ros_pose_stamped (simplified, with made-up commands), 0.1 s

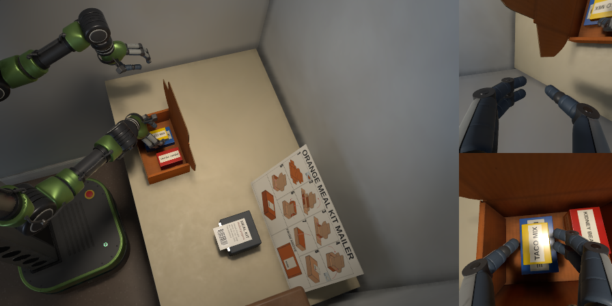R 520 45 843, 53 -2 -85, -4 -100 0, 54, tips 0 -36 145, 12 36 147, -12 35 146. L 546 219 1043, 72 -4 -70, -70 3 -72, 29, tips 0 24 145, 12 -23 147, -12 -23 147. Base. Camera 407 -577 2106, 24 33 -91, 91 -40 10
right_pose: {position: {x: 0.5199, y: 0.0452, z: 0.8425}, orientation: {x: 0.961, y: -0.022, z: 0.276, w: 0.005}}
right_gripper: {position: 0.0543}
right_thumb: {thumb_x: 0.0000, thumb_y: -0.0359, thumb_z: 0.1452}
right_index: {index_x: 0.0115, index_y: 0.0359, index_z: 0.1468}
right_middle: {middle_x: -0.0115, middle_y: 0.0352, middle_z: 0.1462}
left_pose: {position: {x: 0.5462, y: 0.2187, z: 1.0432}, orientation: {x: -0.636, y: 0.666, z: -0.282, w: 0.268}}
left_gripper: {position: 0.0294}
left_thumb: {thumb_x: 0.0000, thumb_y: 0.0239, thumb_z: 0.1454}
left_index: {index_x: 0.0115, index_y: -0.0226, index_z: 0.1466}
left_middle: {middle_x: -0.0115, middle_y: -0.0226, middle_z: 0.1466}
base: {forward: 0.0000, left: 0.0000, turn_left: 0.000}

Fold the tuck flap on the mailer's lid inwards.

right_pose: {position: {x: 0.5197, y: 0.0428, z: 0.8759}, orientation: {x: 0.961, y: -0.022, z: 0.276, w: 0.005}}
right_gripper: {position: 0.0487}
right_thumb: {thumb_x: 0.0000, thumb_y: -0.0319, thumb_z: 0.1452}
right_index: {index_x: 0.0115, index_y: 0.0319, index_z: 0.1458}
right_middle: {middle_x: -0.0115, middle_y: 0.0312, middle_z: 0.1462}
left_pose: {position: {x: 0.5542, y: 0.1613, z: 1.0645}, orientation: {x: -0.635, y: 0.667, z: -0.282, w: 0.268}}
left_gripper: {position: 0.0298}
left_thumb: {thumb_x: 0.0000, thumb_y: 0.0238, thumb_z: 0.1454}
left_index: {index_x: 0.0115, index_y: -0.0225, index_z: 0.1467}
left_middle: {middle_x: -0.0115, middle_y: -0.0230, middle_z: 0.1468}
